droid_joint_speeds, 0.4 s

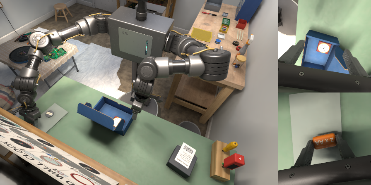R joints 92 33 -121 59 -42 2 -56, 738 -396 34, 43 -1 -90, -1 -100 0, 51. L joints 120 28 -110 114 -71 23 86, 482 178 229, 0 -7 -100, 100 1 0, 90. Torso joints 723. Base. Camera 879 313 922, -58 -20 -79, -39 92 5

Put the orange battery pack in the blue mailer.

[0.25, 0.38, 0.05, 1.30, -0.30, -0.66, 0.61, 0.59, 0.00, 0.01, -0.01, -0.03, 0.00, 0.01, -0.04, 0.18, -0.003, 0.000, 0.000, 0.000]
